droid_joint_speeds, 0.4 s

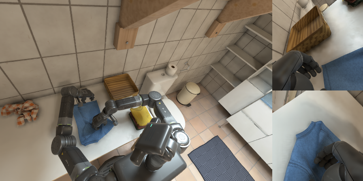R joints 83 17 -89 99 82 -63 -9, 394 64 35, 0 -20 -98, -1 98 -20, 36, tips 15 21 124, 21 72 125, 4 72 125, -12 73 122, -28 75 109. L joints 66 16 -37 61 72 -82 -55, 612 87 73, 7 -4 -100, -18 98 -5, 35, tips 15 -22 124, 21 -72 125, 4 -72 125, -12 -72 122, -28 -74 109. Torso joints 248. Base. Camera 30 235 994, 45 -47 -76, -48 -84 23

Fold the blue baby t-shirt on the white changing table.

[-0.02, 0.23, 0.11, 0.13, 0.17, 0.03, -0.28, 0.63, 0.000, 0.000, 0.000, 0.000, 0.000, 0.000, 0.000, 0.000, 0.000, 0.000, 0.000, 0.000, 0.000, 0.000, 0.000, -0.01, -0.06, -0.03, 0.02, -0.06, 0.04, 0.10, 0.67, 0.001, -0.006, -0.001, 0.000, 0.004, 0.000, 0.000, 0.003, 0.000, 0.000, 0.000, 0.000, 0.000, 0.000, 0.000, 0.000, 0.000, 0.000, 0.000]
